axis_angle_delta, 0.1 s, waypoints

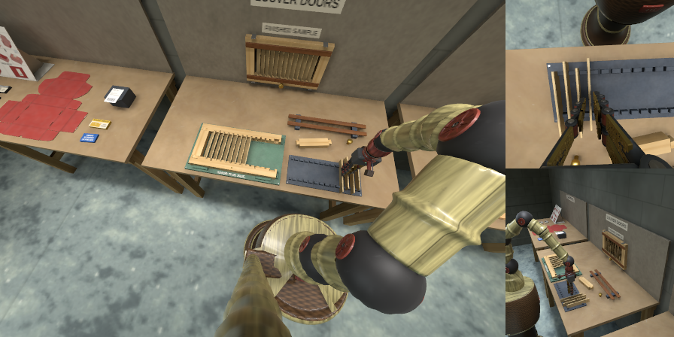R 441 -198 76, 0 1 -100, 0 100 1, 16. Base. Head 11 66. Camera 34 200 847, 40 8 -91, 19 -98 0

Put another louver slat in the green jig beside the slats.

position: 0.1 0.1 -0.5; rotation: -0.99 -0.08 0.09 0.5
base: 0.0 0.0 0.0
head: -0.5 -0.3
